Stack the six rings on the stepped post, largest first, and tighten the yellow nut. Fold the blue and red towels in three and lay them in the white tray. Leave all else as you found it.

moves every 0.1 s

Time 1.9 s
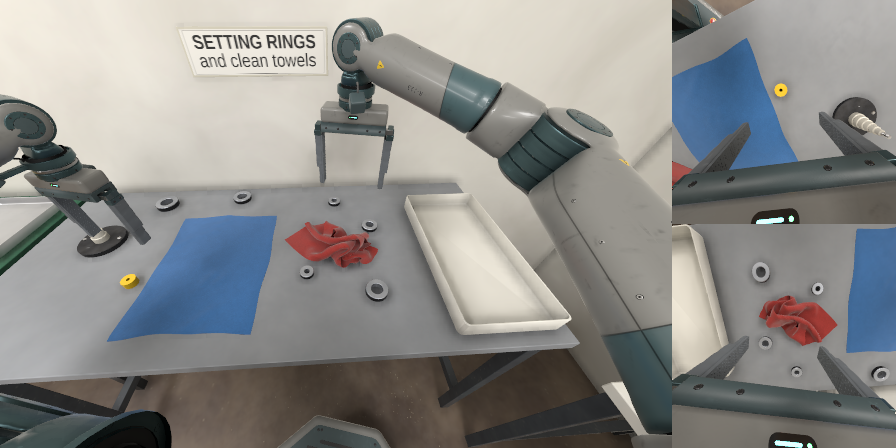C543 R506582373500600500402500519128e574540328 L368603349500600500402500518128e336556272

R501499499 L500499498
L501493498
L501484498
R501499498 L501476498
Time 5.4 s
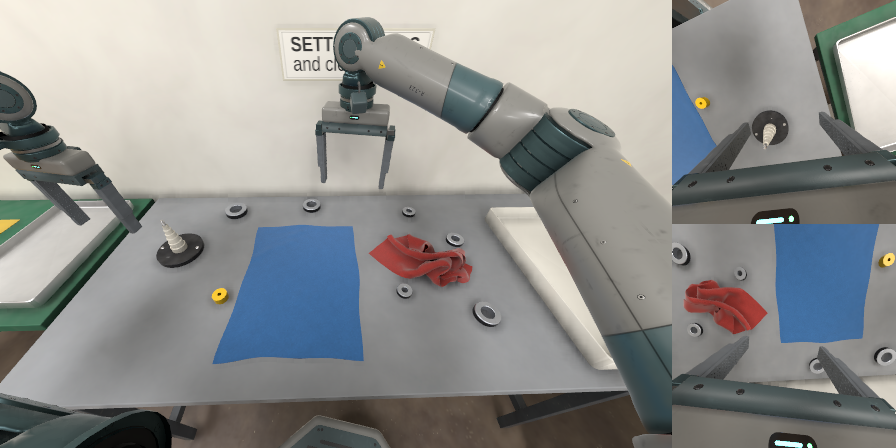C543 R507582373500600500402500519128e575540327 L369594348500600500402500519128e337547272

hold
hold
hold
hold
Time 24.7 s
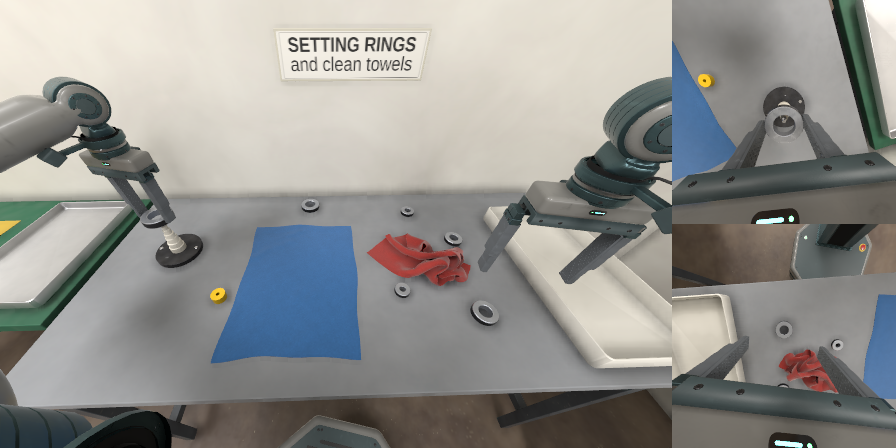C543 R582591314500600500402500519128e652538269 L384601363500600500403500523068e342551291

L501541499
L501545498
L500545499
L500539499
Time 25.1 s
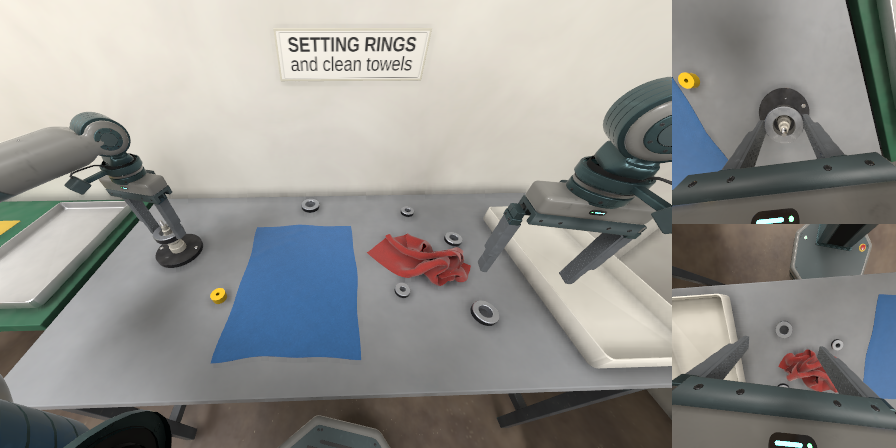C543 R582591314500600500402500519128e652538269 L384614363500600500403500523068e341555290

L500531499
L501523499
L501517498
L501515498
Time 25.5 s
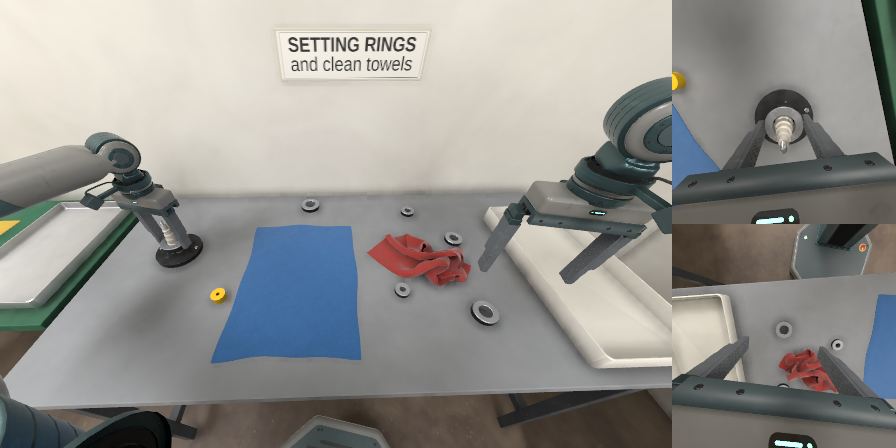C543 R582591314500600500402500519128e652538269 L384625363500600500403500523069e341556289

L501513499
L500509499
hold
hold
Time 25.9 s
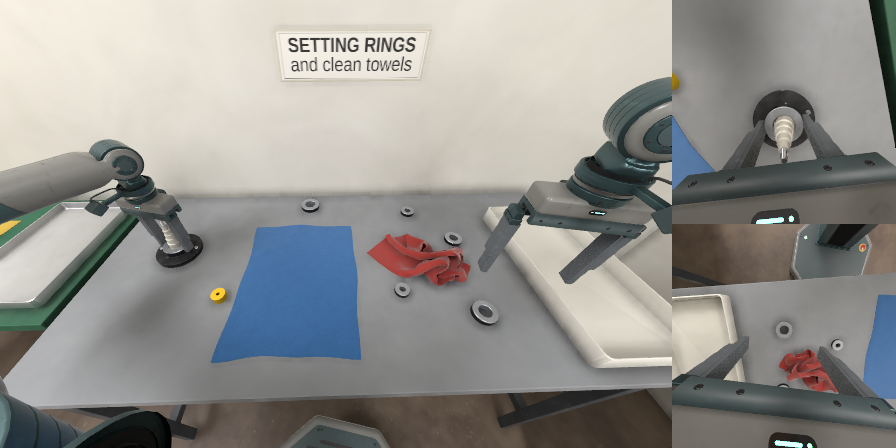C543 R582591314500600500402500519128e652538269 L384628363500600501403500523069e341557289

hold
hold
L501500499499500500522
L501499499
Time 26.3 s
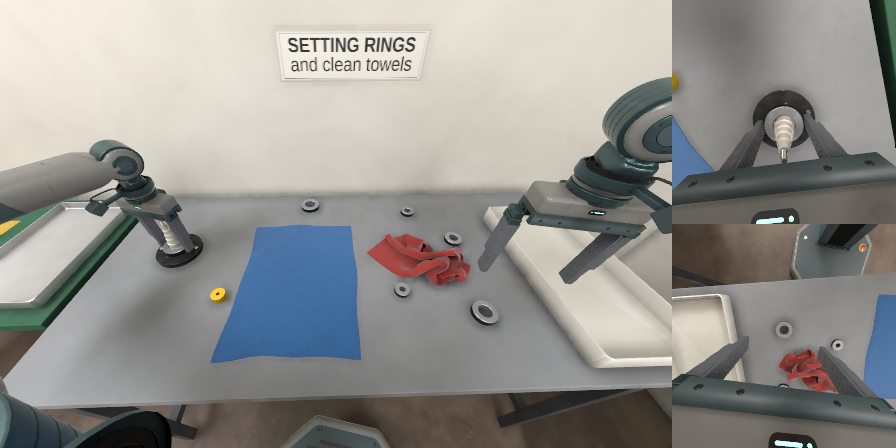C543 R582591315500600500402500519128e652538269 L384628363500600500403500523088e341557289

hold
L500496499
L500486499
L500473499e500492503
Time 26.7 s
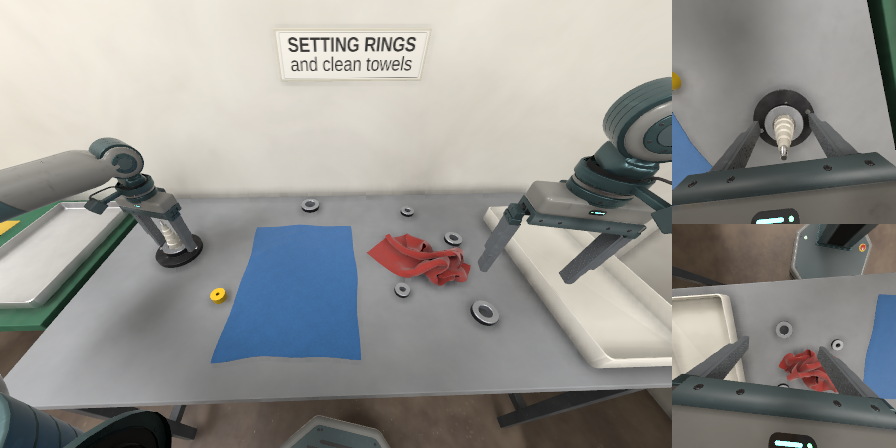C543 R582591314500600500402500519128e652538269 L384626363500600500403500523091e341557289

L500454499
L502438500
L508428503500499500500
L518428508500498500500
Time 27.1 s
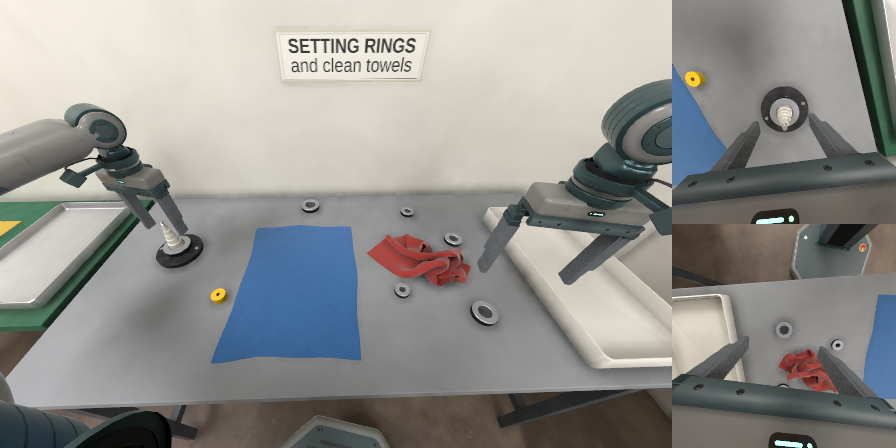C543 R582592314500600500402500519128e652538269 L385608364501600500403500523091e341554290

L538448519500497500500e522485540
L557472530500495501500e532487554
L570493537499494501500
L576505540500493501500
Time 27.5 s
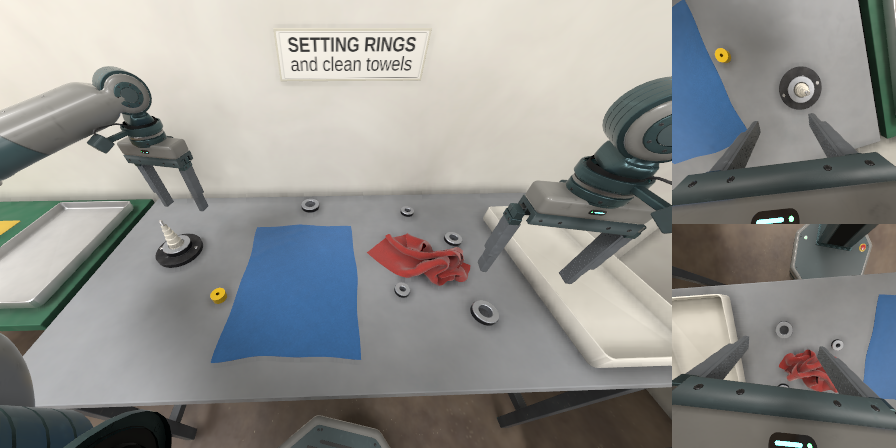C543 R582591315500600500402500519128e652538269 L402598373500600500402500518091e350549305

L577511541500494500500
L577515540501494500500
L577518540500493500500
L577519540501493499500e560503552
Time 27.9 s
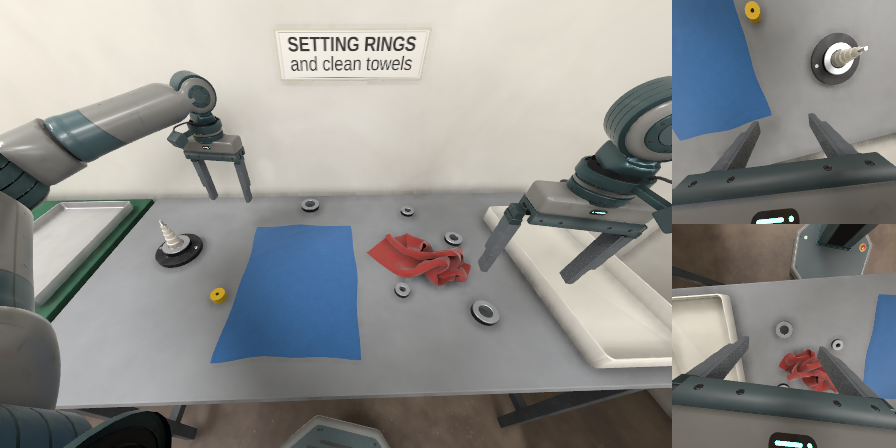C543 R582591314500600500402500519128e652538269 L427603386500600499401500510091e366549324

L577521540501493499500e564505549
L575522540501494500500e569505546
L575524540501494500500e572508542
L574525540501494500500
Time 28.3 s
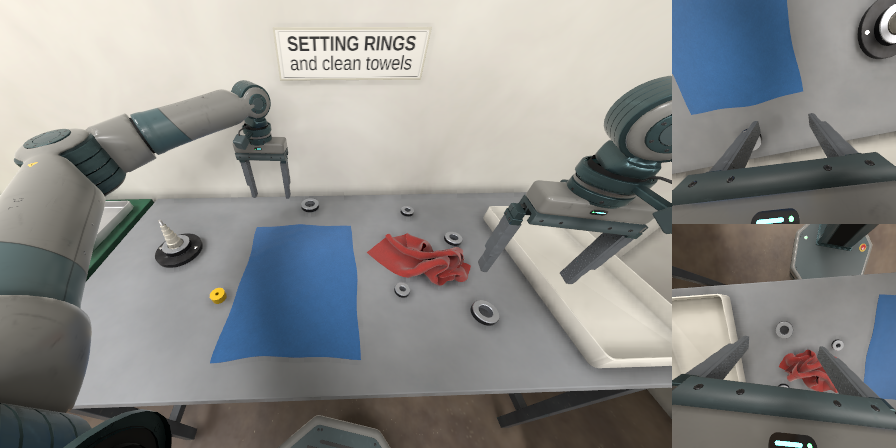C543 R582591314500600500402500519128e652538269 L448609398500600499400500504091e387550339

L571526538502493499500
L564527535502494500500
L552525528502495500500
L538521520501496500500
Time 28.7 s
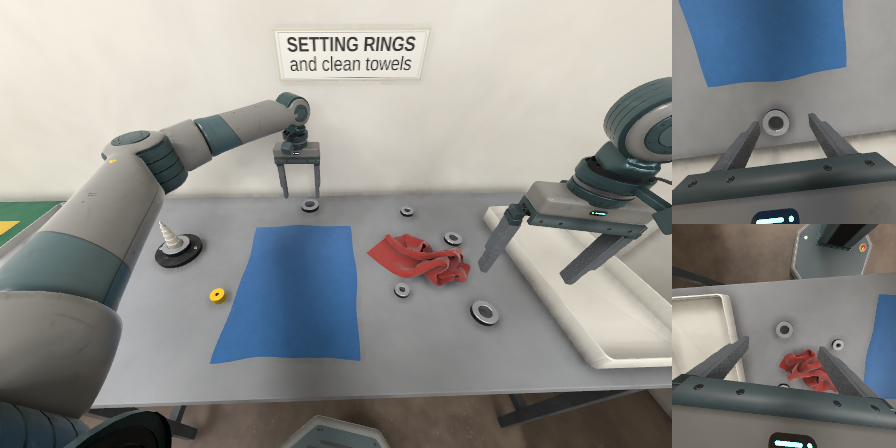C543 R582591314500600500402500519128e652538268 L470619410499600499400499497091e410555348

L522514512
hold
hold
hold
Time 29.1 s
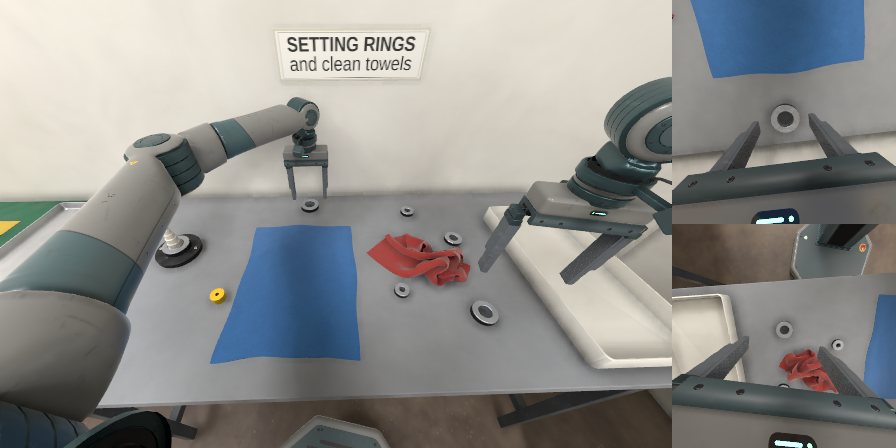C543 R582591314500600500402500519128e652538268 L475622412500600499400500495091e417557350

hold
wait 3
R498499499 L499500499
hold
hold
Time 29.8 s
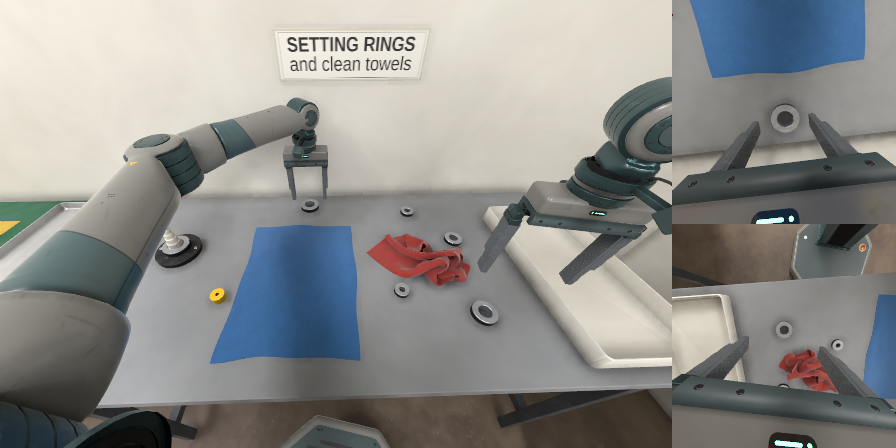C543 R582591314500600500402500519128e652538268 L474622413500600500400500495091e417557350

L499499499
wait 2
L498508499
L498518500
L498526500
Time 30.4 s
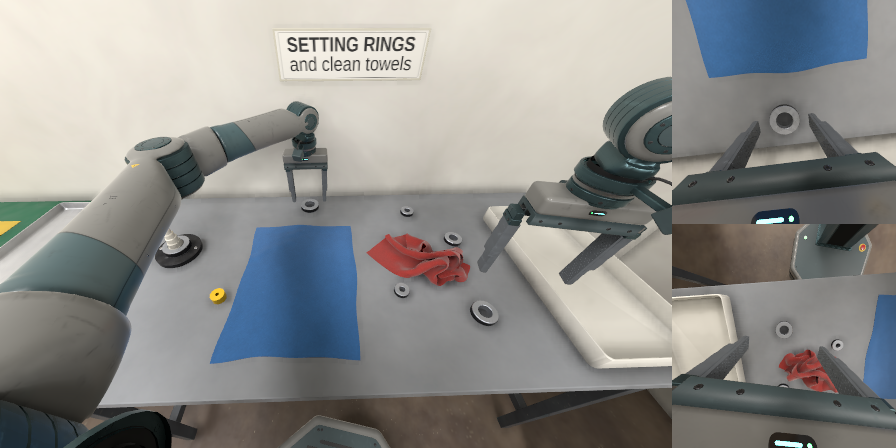C543 R582591314500600500402500519128e652538269 L474625413500600500400500495091e416558350

L498526500
L499518499
L499510499
hold
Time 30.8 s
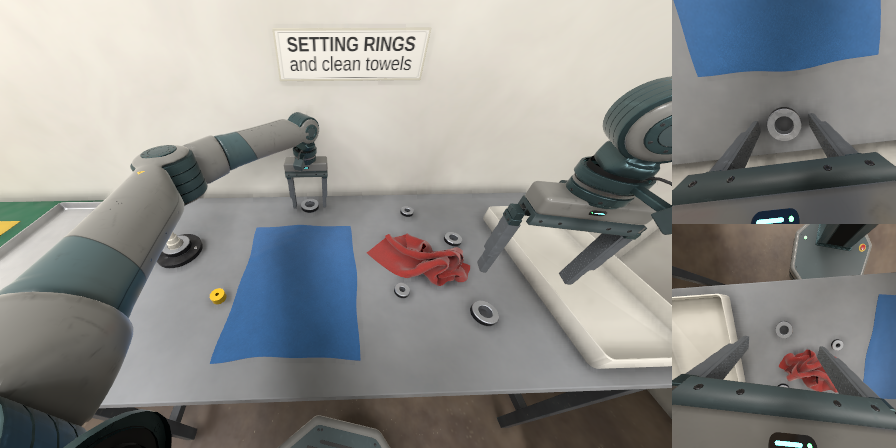C543 R582591314500600500402500519128e652538268 L474631413500600500400500495091e417562350

hold
hold
L499499499500500500460
L499499499500500500460e503496501
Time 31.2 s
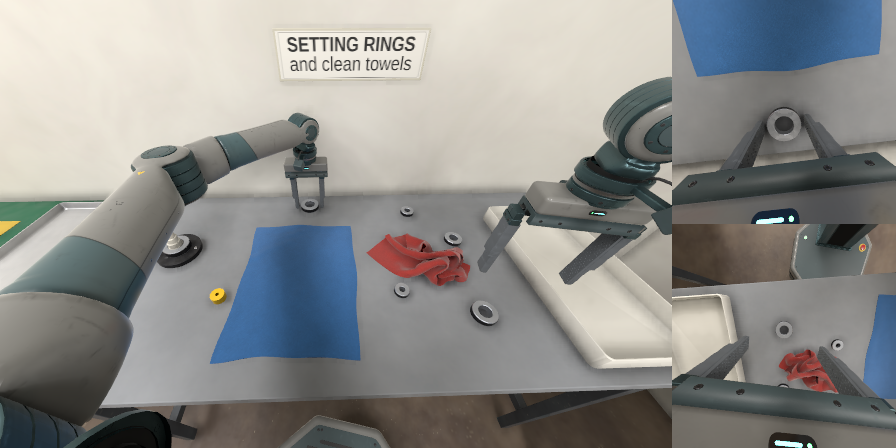C543 R582591314500600500402500519128e652538269 L474631413500600500400500495062e417562350

L499499499500500500460e503497500
L499499499501500500490
L499499499500500500490
L499499499500500500490
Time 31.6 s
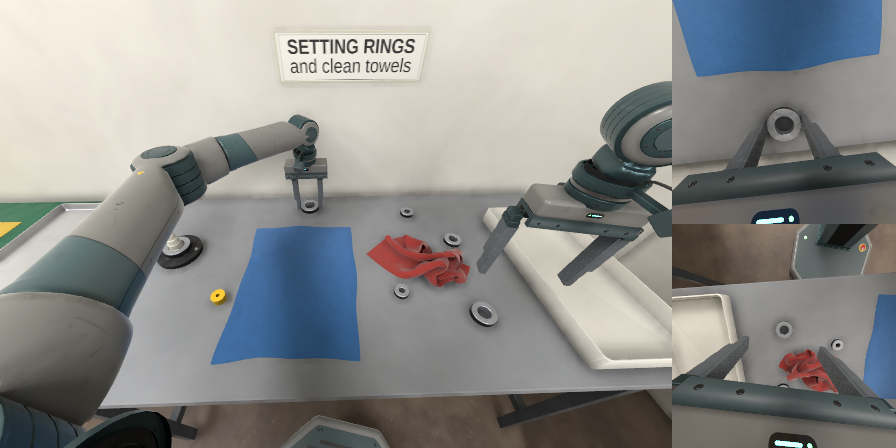C543 R582592314500600500402500519128e652539269 L474632413500600500400500495063e416562350

hold
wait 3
L495489497
L489479493
L477467486
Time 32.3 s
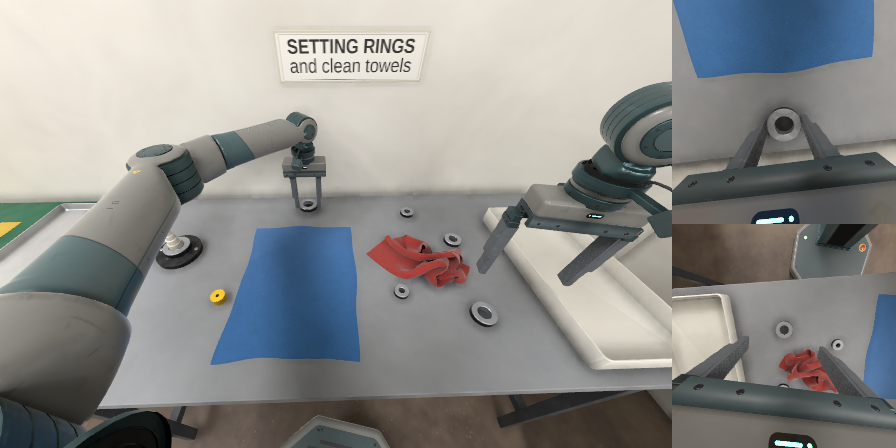C543 R582592314500600500402500519128e652539268 L472629412500600500400499495063e415561349

L464460479
L450459471
L441461466
Re499500502 L436464463e435484472
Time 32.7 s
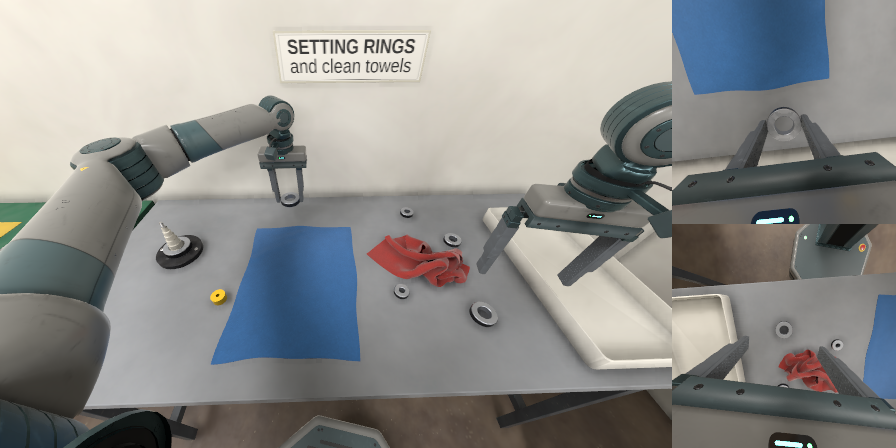C543 R582592314500600500402500519128e652539268 L457617403500600501400500495063e399556344

L433468461e436484468
L431470460
L431472460
L430474459
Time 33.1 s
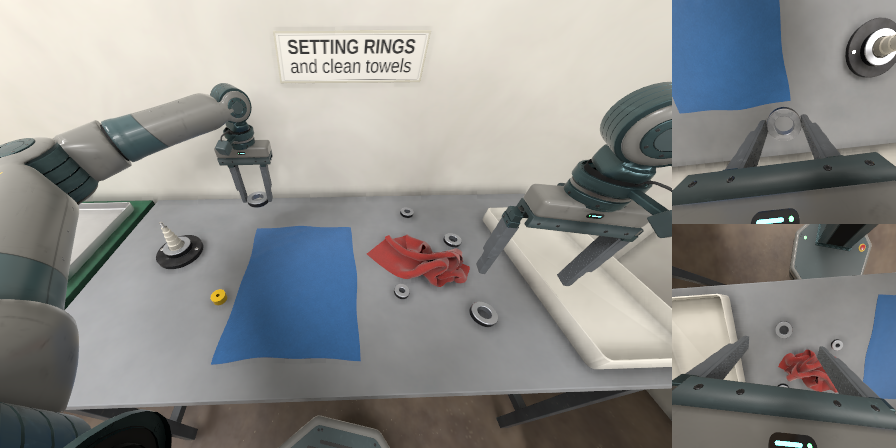C543 R582592314500600500402500519128e652539268 L438609393500600500400500495063e378552333

L430475459
L429477459
L429478459
L429480459
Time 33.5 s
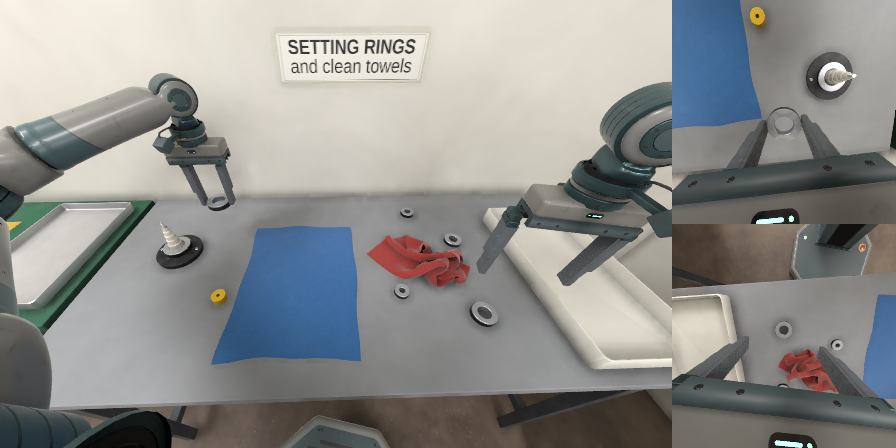C543 R582592314500600500402500519128e652539269 L413601379500600500400500495063e360550318

L429482459500500500500
L432486460
L438491463
L450497470
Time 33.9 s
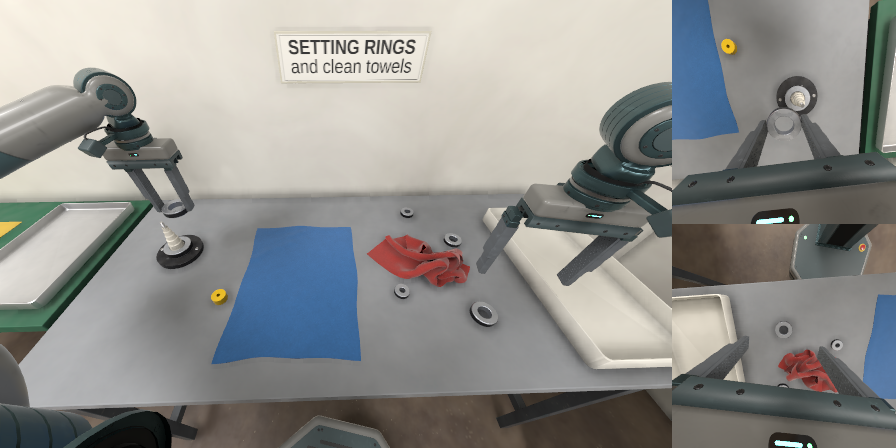C543 R582592314500600500402500519128e652539269 L394598369500600501400500495063e347551300

L463502477
L478502486
L489501492
hold
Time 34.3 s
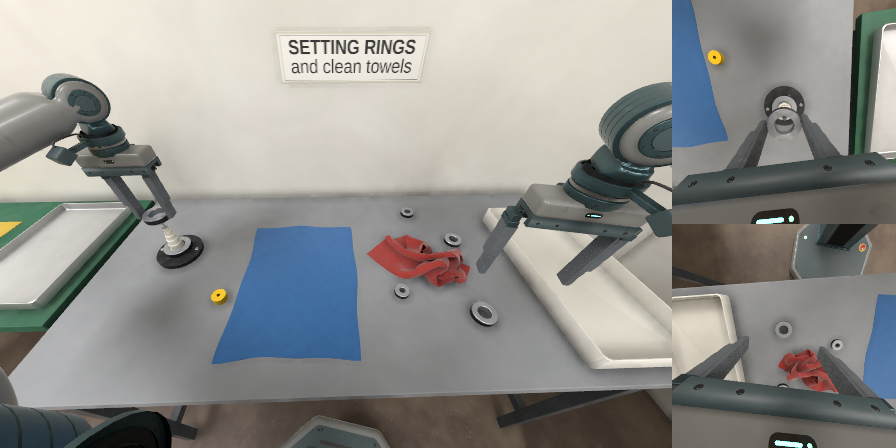C543 R582592314500600500402500519128e652539269 L384599363500600500400500495063e342552292

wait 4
L502497499
hold
hold
hold
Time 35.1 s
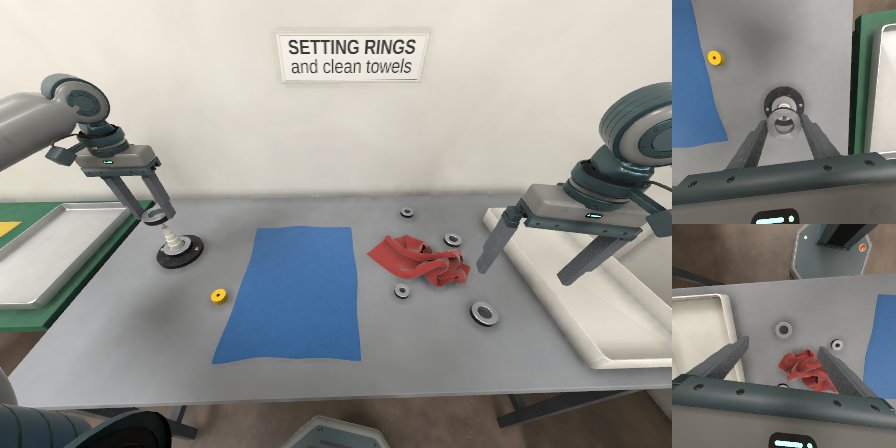C543 R582592314500600500402500519128e652539269 L384599363500600500400500495063e342552291

hold
L501510499
L501523499
L501537499
L500544499e499507497
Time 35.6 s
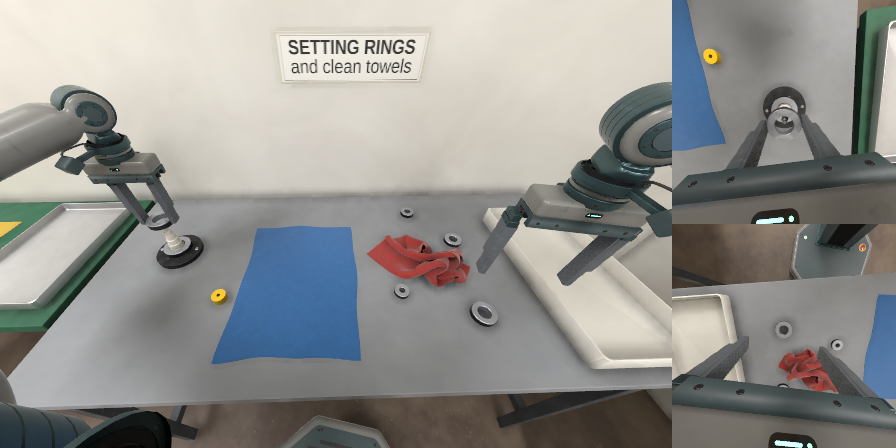C543 R582592314500600500402500519128e652539269 L384605363500600500400500495063e342553291

L500544499e498507497
L500540499e498506498
L500531499e499505500
L500523499
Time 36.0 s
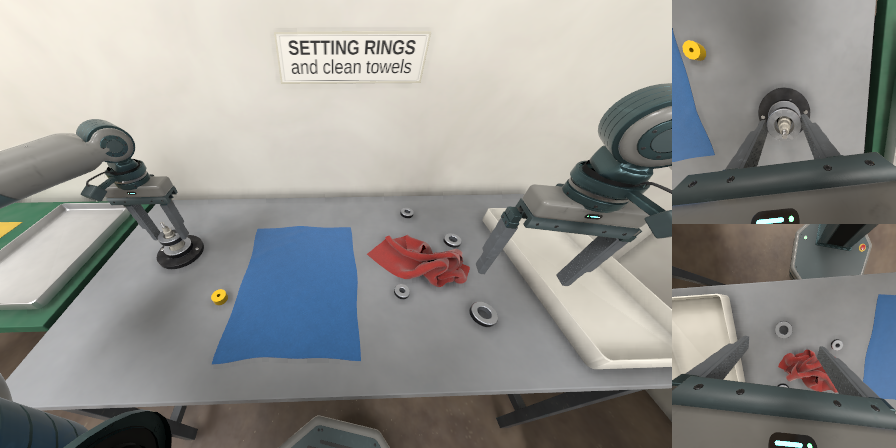C543 R582592314500600500402500519128e652539269 L384619363500600500400500495063e341555290

L501517499
L501515499
L501511499
hold
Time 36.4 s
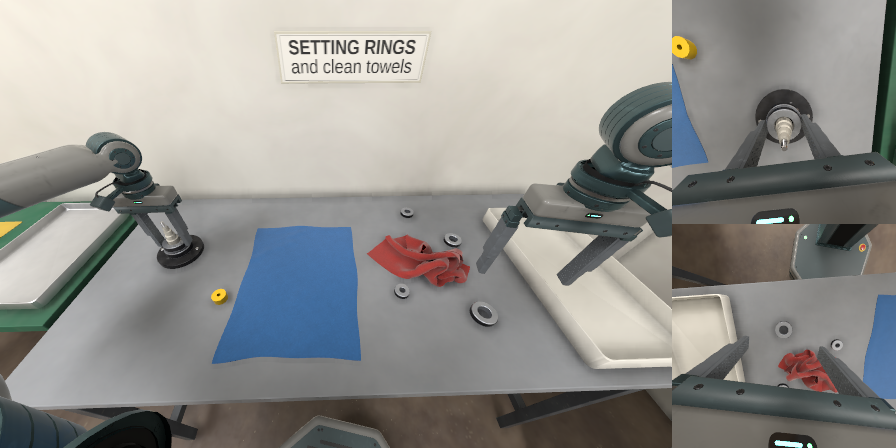C543 R582592314500600500402500519128e652539269 L384624363500600500400500495063e341556290

hold
hold
hold
R500510499500500500460 L501500500500500500522
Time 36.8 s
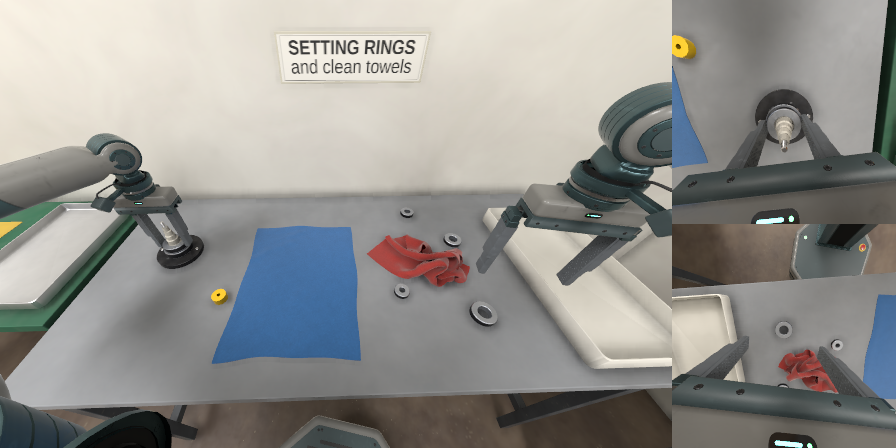C543 R582592315500600500402500519128e652539269 L384625363500600500400500495065e341556290

R501521499500500500460 L501499500
R501538499500500500466
R501551499 L500496499
R500559498 L500487499
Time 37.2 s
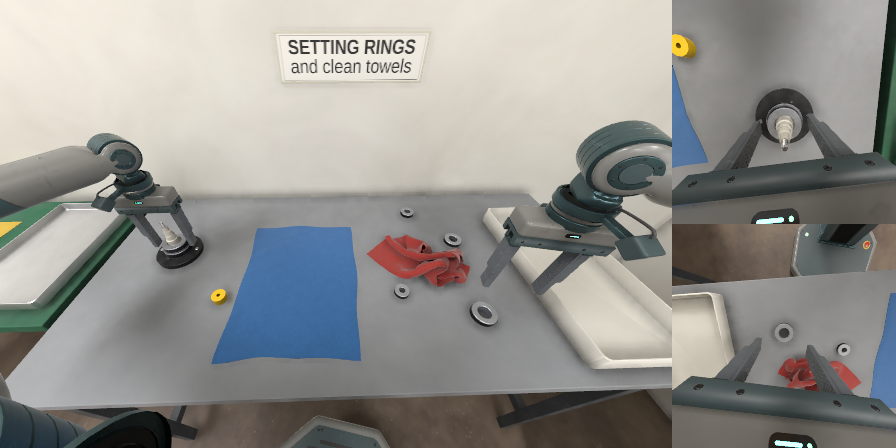C543 R582605315500600499402500519082e653544269 L384624363500600500400500495085e341556290

R500560498e501529501 L500475499
R500552498e501524500 L501458499
R501541498 L501445499e503488505
R501525499 L501436499
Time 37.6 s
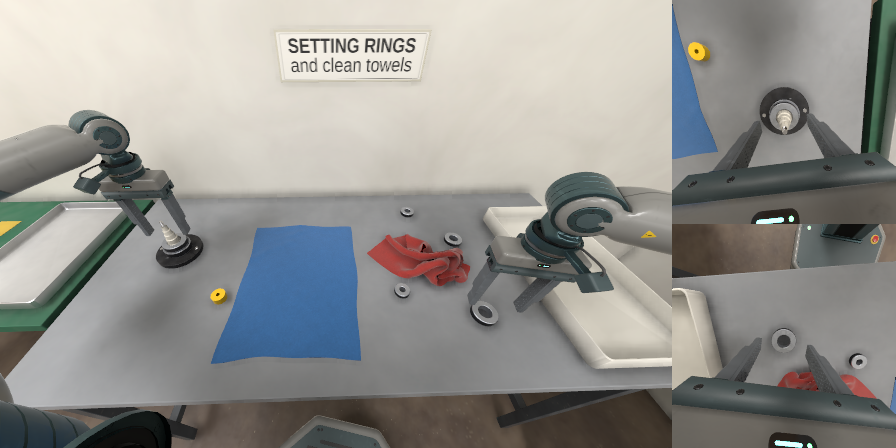C543 R582621314500600499402500519082e653552269 L384611363500600500400500495085e341554290

L500434499
L500443498
L500456498
L501472499
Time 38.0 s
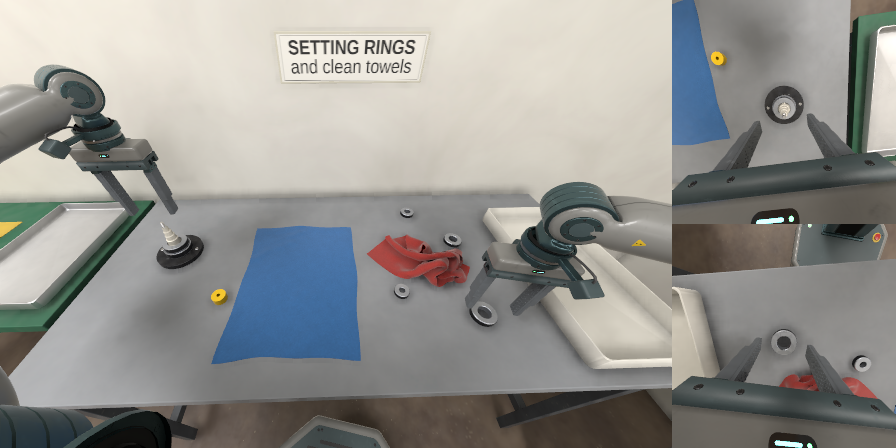C543 R582623314500600500402500519082e653553269 L384595363500600500400500495085e342550292

hold
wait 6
R501500499
hold
hold
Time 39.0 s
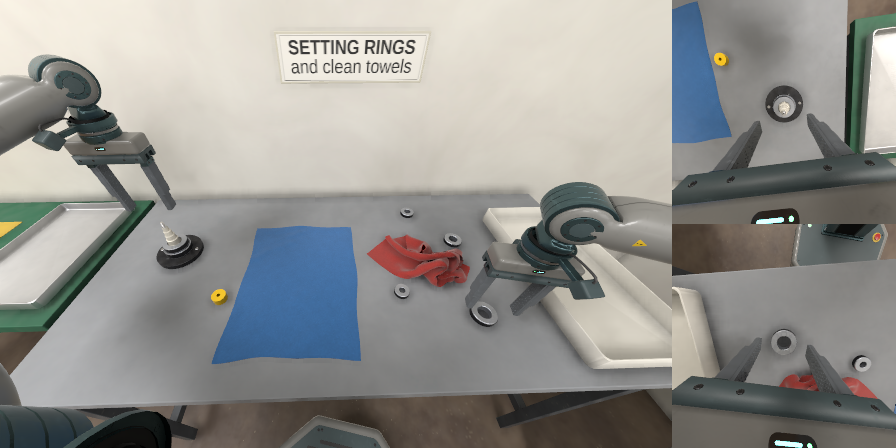C543 R582623314500600500402500519082e654553269 L384592363500600500400500495085e343550293

R501509499
R501518498
R501526498
R501526499
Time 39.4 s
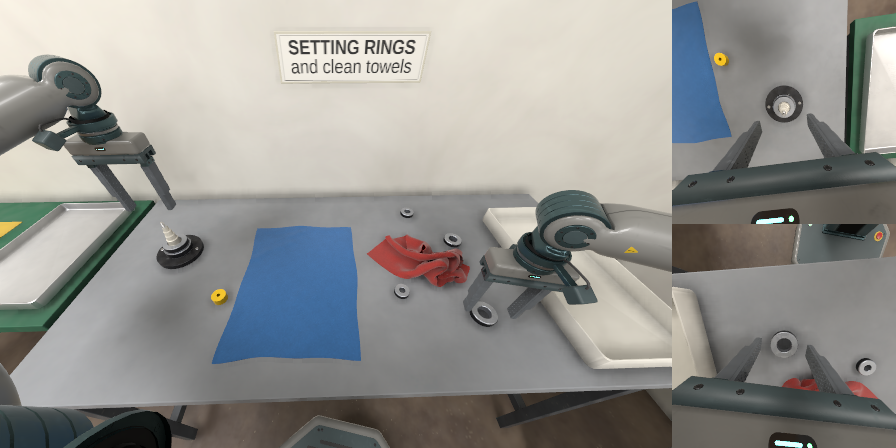C543 R582628314500600499402500519082e654556269 L384592363500600500400500495085e343550293

R501519499
R500510499
R500504499
hold
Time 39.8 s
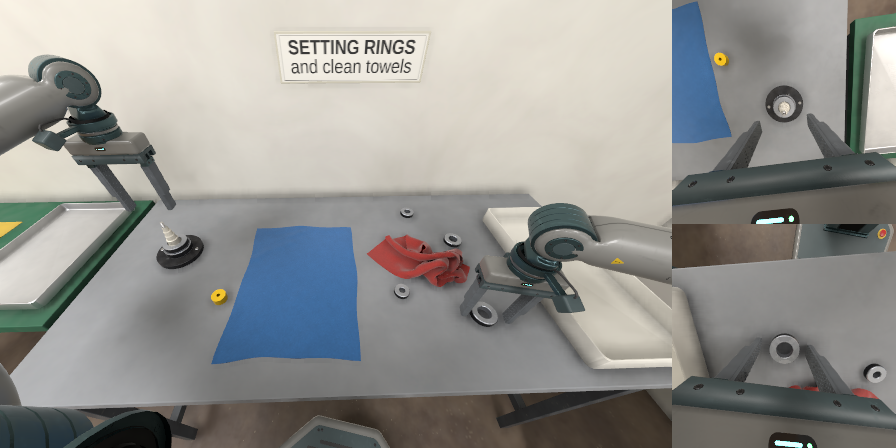C543 R582633314500600500402500519082e653558269 L384592363500600500400500495085e343550293

hold
R500499499500500500460
R500499499500500500460
R500499499500500500460
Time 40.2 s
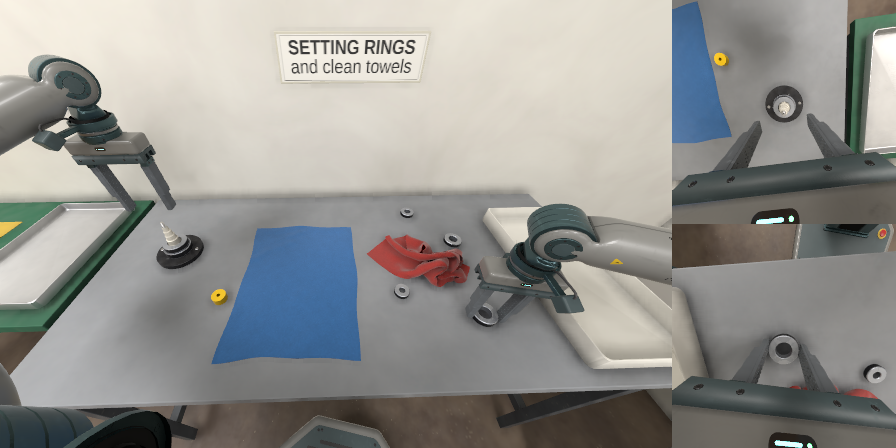C543 R582633314500600500402500519055e653559269 L384592363500600500400500495085e343550293

R501499499500500500490
R501499499500500500490
R501499499500500500490
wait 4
R500487499
R500473499
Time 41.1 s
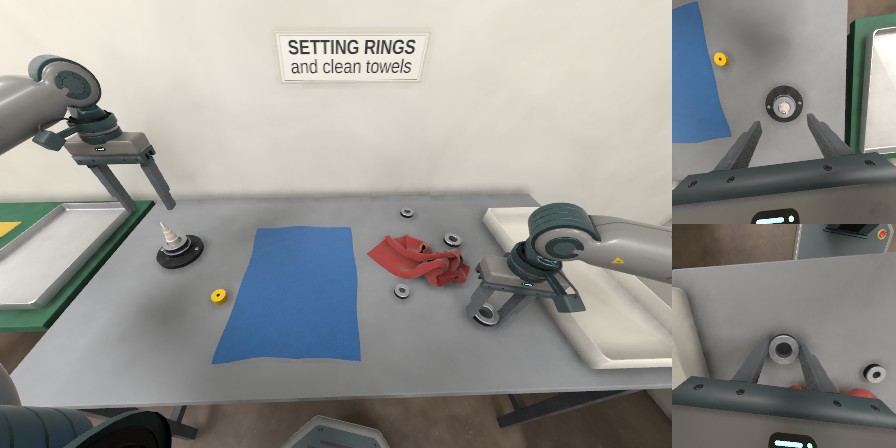C543 R582631314500600499402500519055e653558269 L384592363500600500400500495085e343550293

R500452499
R500437499
R500427498
R500426498e497463501
